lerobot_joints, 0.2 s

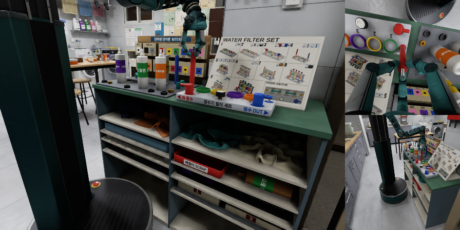R joints -45 20 84 -41 -104 -95, 417 241 950, 1 1 -100, -64 77 0, 16, tips 0 -16 151, 15 8 151, -14 8 151. Torso joints 824. Base. Camera 384 -621 983, -6 94 -35, 100 7 2
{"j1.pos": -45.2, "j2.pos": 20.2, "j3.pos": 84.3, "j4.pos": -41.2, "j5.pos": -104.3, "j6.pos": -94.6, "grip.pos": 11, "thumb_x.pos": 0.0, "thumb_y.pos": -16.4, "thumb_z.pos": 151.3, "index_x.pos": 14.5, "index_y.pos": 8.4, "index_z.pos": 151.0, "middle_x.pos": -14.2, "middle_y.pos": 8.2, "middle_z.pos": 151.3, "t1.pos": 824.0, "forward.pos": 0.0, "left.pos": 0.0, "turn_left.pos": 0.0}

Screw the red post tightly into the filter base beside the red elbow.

{"j1.pos": -45.1, "j2.pos": 21.6, "j3.pos": 82.2, "j4.pos": -41.3, "j5.pos": -107.9, "j6.pos": -89.3, "grip.pos": 12, "thumb_x.pos": 0.0, "thumb_y.pos": -17.0, "thumb_z.pos": 151.1, "index_x.pos": 15.3, "index_y.pos": 8.2, "index_z.pos": 150.7, "middle_x.pos": -14.9, "middle_y.pos": 8.0, "middle_z.pos": 150.9, "t1.pos": 824.0, "forward.pos": 0.0, "left.pos": 0.0, "turn_left.pos": 0.0}
